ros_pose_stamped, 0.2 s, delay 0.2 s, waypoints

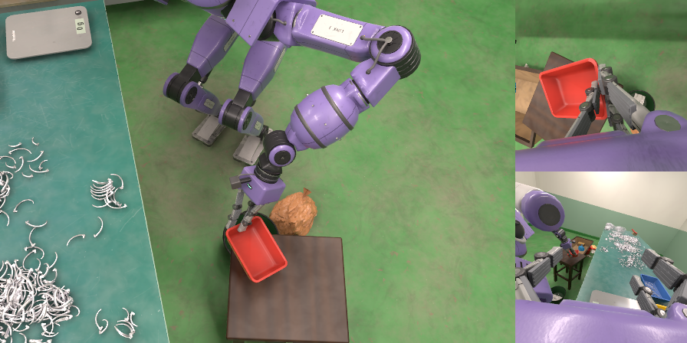R 336 -295 996, 64 77 -7, 77 -64 2, 128. L 599 362 578, 49 -10 -86, -41 -90 -13, 6. Camera 1123 620 1771, -49 -21 -85, -48 87 6
right_pose: {position: {x: 0.3356, y: -0.2951, z: 0.9963}, orientation: {x: -0.658, y: -0.319, z: -0.621, w: 0.283}}
right_gripper: {position: 0.1279}
left_pose: {position: {x: 0.5993, y: 0.3617, z: 0.5777}, orientation: {x: -0.940, y: 0.223, z: -0.260, w: 0.007}}
left_gripper: {position: 0.0055}

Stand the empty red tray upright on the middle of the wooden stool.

right_pose: {position: {x: 0.3357, y: -0.2948, z: 0.9971}, orientation: {x: -0.658, y: -0.319, z: -0.621, w: 0.283}}
left_pose: {position: {x: 0.6070, y: 0.4353, z: 0.5457}, orientation: {x: -0.961, y: 0.167, z: -0.188, w: 0.112}}
left_gripper: {position: 0.0004}
